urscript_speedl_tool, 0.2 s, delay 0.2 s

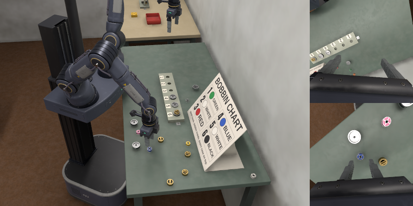R -22 1086 1000, 0 100 1, 40 -1 92, 41. L 111 811 1672, 0 100 0, 41 0 91, 110. Base. Camera 1155, 0 65 76, 100 0 0

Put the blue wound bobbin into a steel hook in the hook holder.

speedl(in_tool([0.000, 0.003, 0.003, 0.00, 0.00, 0.00]), a=5) # right
rq_move(159) # right
speedl(in_tool([0.000, 0.000, 0.000, 0.00, 0.00, 0.00]), a=5) # left
rq_move(0) # left
set_base([0.000, 0.000, 0.00])
